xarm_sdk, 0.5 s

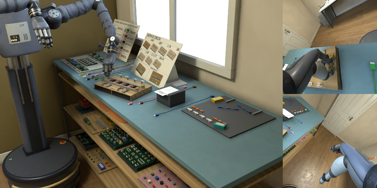R 435 73 1168, 0 0 -100, 100 0 0, 96, tips 15 -12 123, 21 106 124, 4 106 125, -13 107 122, -28 104 102. L 292 463 867, -1 1 -100, -62 78 1, 11, tips 14 -33 124, 24 -56 126, 6 -62 125, -10 -43 56, -22 -42 50. Base. Camera 2052 -331 1544, -79 47 -40, 52 85 -5
right.set_servo_cartesian([434.8, 72.7, 1168.0, -180.0, 0.0, 90.0])
right.set_gripper_position(850)
right.move_thumb(14.9, -12.1, 123.1)
right.move_index(21.1, 105.7, 124.2)
right.move_middle(3.9, 106.3, 125.3)
right.move_ring(-12.6, 106.7, 121.6)
right.move_little(-28.2, 104.4, 102.2)
left.set_servo_cartesian([291.8, 463.3, 867.4, 179.5, 0.0, -141.3])
left.set_gripper_position(98)
left.move_thumb(14.4, -32.8, 124.0)
left.move_index(24.0, -56.0, 125.6)
left.move_middle(5.7, -61.9, 125.4)
left.move_ring(-10.3, -43.3, 55.6)
left.move_little(-21.8, -41.7, 50.5)
base.move(0.0, 0.0, 0.0)

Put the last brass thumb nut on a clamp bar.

right.set_servo_cartesian([434.9, 72.7, 1168.0, -180.0, 0.0, 90.0])
right.move_thumb(14.9, -12.0, 123.1)
left.set_servo_cartesian([291.8, 463.9, 863.2, 179.5, 0.0, -141.3])
left.set_gripper_position(1)
left.move_thumb(15.4, -45.9, 120.0)
left.move_index(23.0, -52.4, 124.5)
left.move_middle(5.6, -51.4, 120.9)
left.move_ring(-10.1, -42.7, 55.7)
left.move_little(-21.4, -41.7, 50.4)
base.move(-0.1, 0.0, 0.0)
